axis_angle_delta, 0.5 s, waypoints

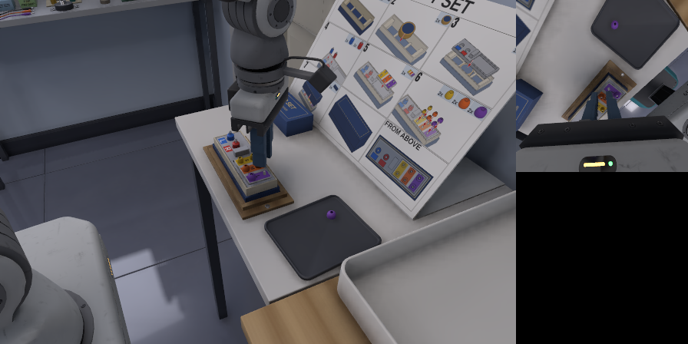R 438 95 66, 0 0 -100, -74 -67 0, 15. Camera 225 -323 417, 34 69 -64, 89 -46 -2

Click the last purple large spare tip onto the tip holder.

position: 4.8 -9.7 -1.1; rotation: 0.00 0.01 -1.00 0.5; gripper: 2.1
